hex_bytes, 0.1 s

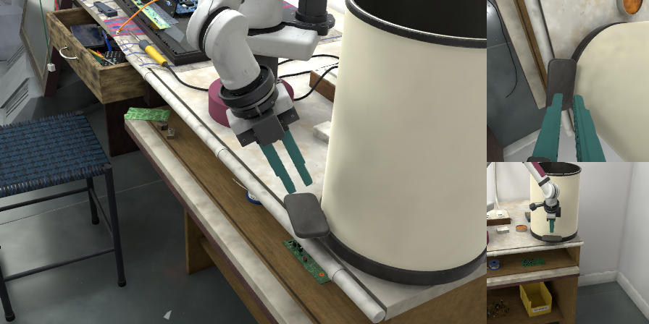R 86 459 657, 45 89 7, 88 -45 15, 13. Camera 1320, 1 55 84, 100 -3 0

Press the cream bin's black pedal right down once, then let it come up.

8067D471F80C8057F76BE
